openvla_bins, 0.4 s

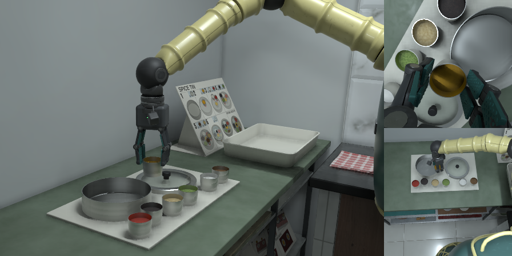R -108 81 1170, -2 97 23, -98 -6 17, 55. Base. Camera 498, 4 -97 -23

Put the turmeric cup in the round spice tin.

67 141 103 128 128 128 113 128 128 128
